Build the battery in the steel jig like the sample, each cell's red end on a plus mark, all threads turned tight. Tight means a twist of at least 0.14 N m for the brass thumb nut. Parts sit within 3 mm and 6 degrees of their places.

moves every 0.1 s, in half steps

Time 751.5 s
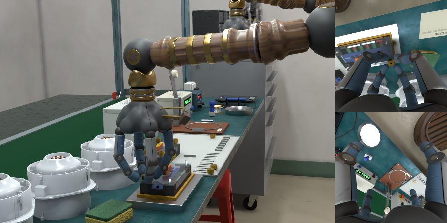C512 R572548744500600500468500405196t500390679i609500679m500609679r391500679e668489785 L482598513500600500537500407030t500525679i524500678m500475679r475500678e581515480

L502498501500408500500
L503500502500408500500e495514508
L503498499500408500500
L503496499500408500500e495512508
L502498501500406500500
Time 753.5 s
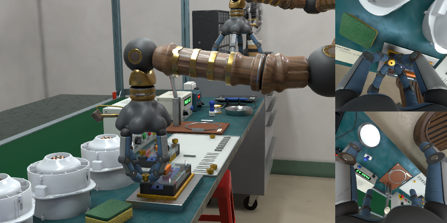C512 R573548744500600500468500405196t500390679i609500679m500609679r391500679e668489785 L482597513500600501422500563030t500525679i524500678m500475679r475500678e584537488

L502506501498454499500e495534530
L502508501498486499500
hold
L503502502
Li501500501r500499501
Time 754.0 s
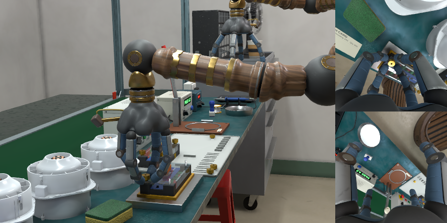C512 R573548744500600500468500405196t500390679i609500679m500609679r391500679e668489785 L482598513501600500411501545029t500525679i524500678m500476678r476501678e583541492

Lm500499501r499499501
L502500501t500496500i497500500m500502501r502499501
L502496501500504500500t500495500i495500500m500504501r504499501
L503494502t500495500i495500500m500505500
L503494502499506502500t500495500i495500500m500506500r506500500
L502494501499512502500t500499500i495500500m500506500r506500500
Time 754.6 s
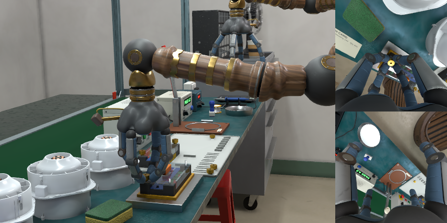C512 R572548744500600500468500405196t500390679i609500679m500609679r391500679e668489785 L482598513501600500412501547021t500520679i521500679m500480679r480500679e584541491

L503496499502524501500i494500500m500506500r506500500
L503498499502540501500t500497499i497500498m500504498r504500498e494486494
L502498501500566500500t500493497i492500495m500508495r508500495e492470486
L502498501500588500500t500490495i487501492m501512492r512500492
L503498499500598500500t500490495i485502492m501513492r513499492e493472489
